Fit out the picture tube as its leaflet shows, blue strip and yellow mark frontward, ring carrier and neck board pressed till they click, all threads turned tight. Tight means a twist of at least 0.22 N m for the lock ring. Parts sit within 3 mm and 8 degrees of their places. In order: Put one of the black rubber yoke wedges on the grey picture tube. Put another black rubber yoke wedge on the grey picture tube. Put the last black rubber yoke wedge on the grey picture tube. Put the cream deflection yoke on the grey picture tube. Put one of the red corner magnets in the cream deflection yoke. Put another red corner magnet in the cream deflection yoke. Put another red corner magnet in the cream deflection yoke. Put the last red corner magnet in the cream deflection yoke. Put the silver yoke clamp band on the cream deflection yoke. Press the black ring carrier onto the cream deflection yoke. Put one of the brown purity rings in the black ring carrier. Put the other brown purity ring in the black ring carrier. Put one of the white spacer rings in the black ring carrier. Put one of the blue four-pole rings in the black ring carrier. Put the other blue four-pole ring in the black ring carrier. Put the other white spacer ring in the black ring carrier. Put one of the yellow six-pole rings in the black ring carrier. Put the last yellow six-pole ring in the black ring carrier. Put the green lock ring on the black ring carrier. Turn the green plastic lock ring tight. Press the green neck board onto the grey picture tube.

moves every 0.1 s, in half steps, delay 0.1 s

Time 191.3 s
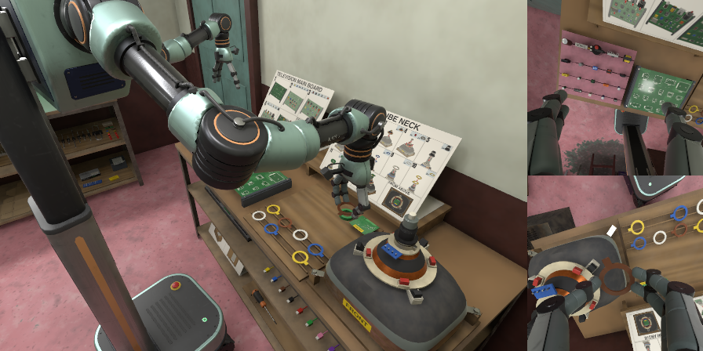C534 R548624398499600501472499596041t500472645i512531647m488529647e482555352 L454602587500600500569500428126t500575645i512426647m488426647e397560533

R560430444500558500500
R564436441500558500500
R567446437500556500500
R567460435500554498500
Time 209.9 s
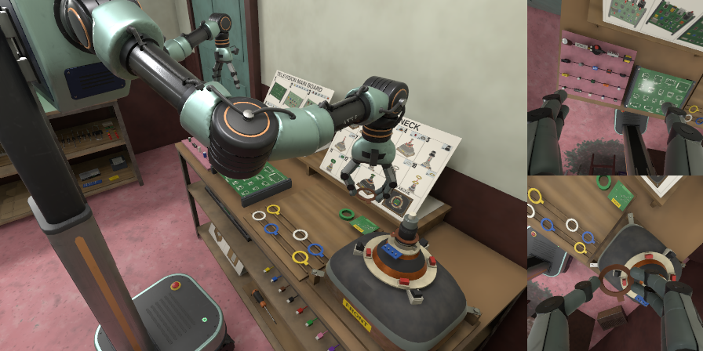C534 R558612395500600500595500468041t500471645i512528647m488529647e488551355 L454602587500600500569500428126t500575645i512426647m488426647e397560533

R558456422500530498500
R557472424500528498500
R547496436498522498500
R535518452498518500500
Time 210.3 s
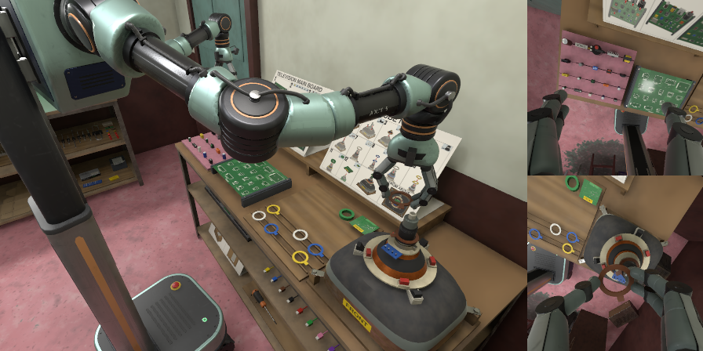C534 R569605381500600501587500451041t500471645i512528647m488529647e491548357 L454602587500600500569500428126t500575645i512426647m488426647e397560533

R516532475
R503532491
R496520499
hold
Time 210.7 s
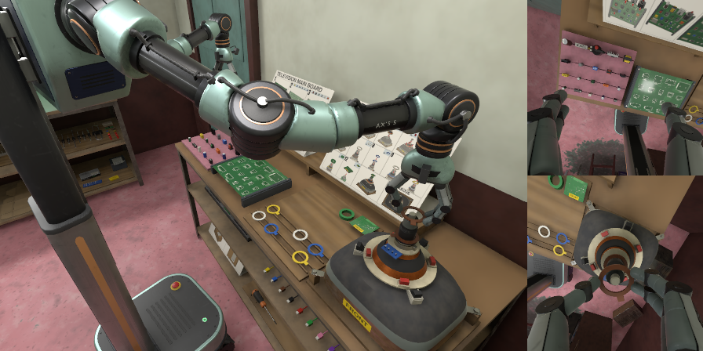C534 R573612376500600500584500446041t500471645i512528647m488529647e494551363 L454602587500600500569500428126t500575645i512426647m488426647e397560533

hold
R496498501
R496502501
R496514501500502500500
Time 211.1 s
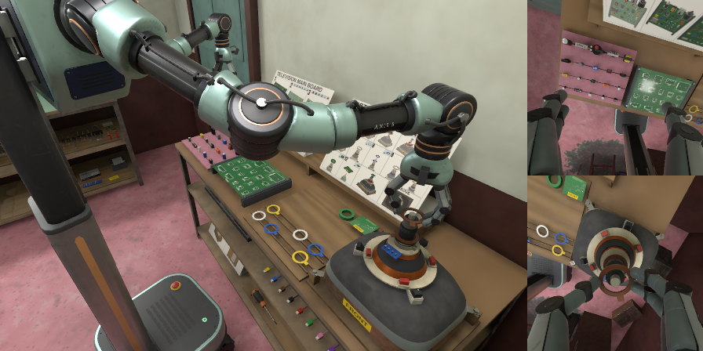C534 R573612376500600500584500446041t500471645i512528647m488529647e494551364 L453602587500600500569500428126t500575645i512426647m488426647e397560533

R496528499
R496532501
R496528501
R496532501
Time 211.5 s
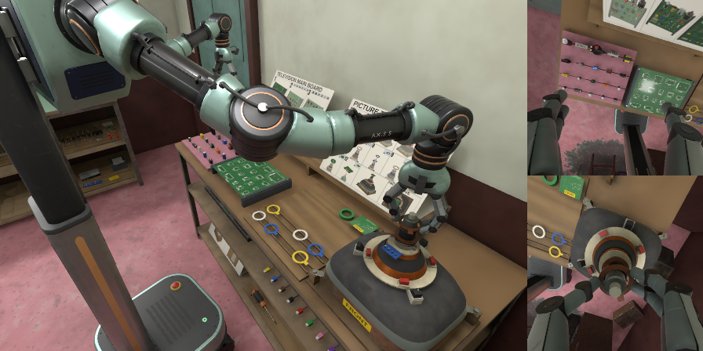C534 R573618377500600500584500445041t500471645i512528647m488529647e494553366 L454602587500600500569500428126t500575645i512426647m488426647e397560533

R496536499
R496532499
R496522501
R496510501
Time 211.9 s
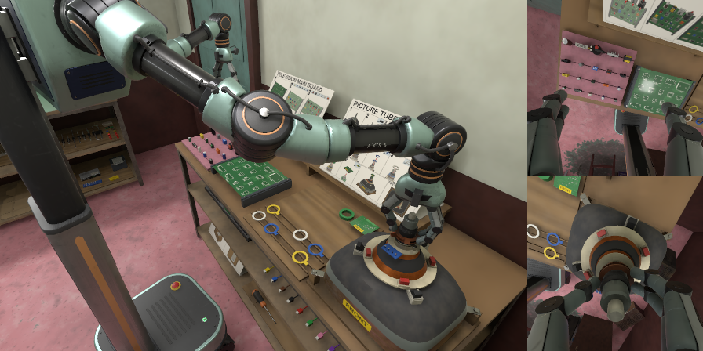C534 R573626376500600500584500445041t500471645i512528647m488529647e494556369 L454602587500600500569500428126t500575645i512426647m488426647e397560533

hold
hold
hold
R498498500
hold
